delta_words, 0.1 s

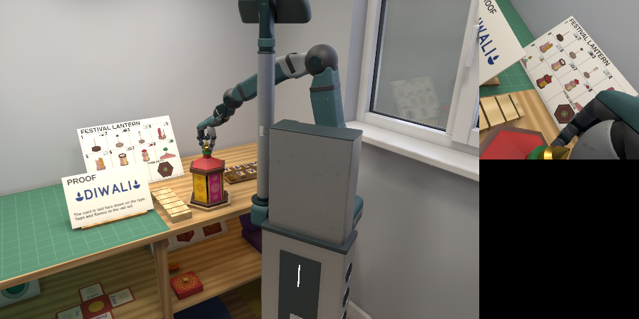R -136 492 1388, -3 100 2, -83 -4 56, 10, tips 14 29 124, 15 64 125, 7 45 69. Base. Camera 729, -1 37 93, 100 1 0

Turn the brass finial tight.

R right 0 tipaway 0 open 6t500496500i501505500m500500499 B500500500
